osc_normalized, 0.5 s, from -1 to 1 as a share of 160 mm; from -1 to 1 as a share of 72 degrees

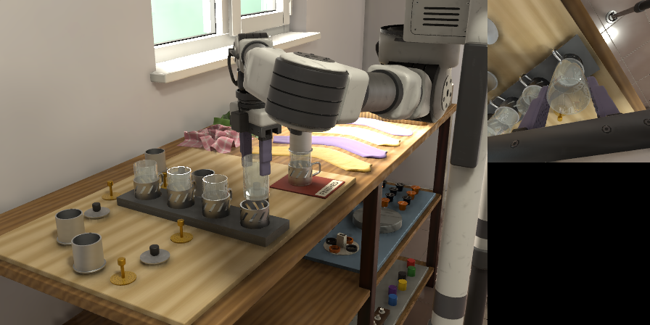R 520 82 159, 0 -1 -100, -91 42 0, 53. Base. Camera -30 996 540, 50 -80 -33, -85 -53 -2

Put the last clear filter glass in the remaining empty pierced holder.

[0.004, 0.018, -0.269, 0.004, -0.002, 0.000, 0.15, 0.000, 0.000, 0.000]
